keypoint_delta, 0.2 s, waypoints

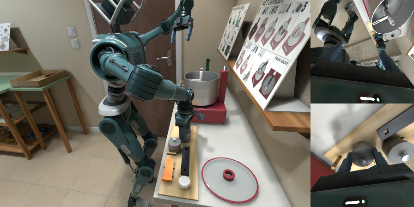R 109 507 645, 0 100 0, -55 0 -83, 57. L 133 112 996, -26 86 -44, 64 -19 -75, 110. Base. Camera 551, -3 45 89, 100 7 0

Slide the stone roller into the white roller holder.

R500500500495500492506500508 L497499486504507507501500506 B500500500
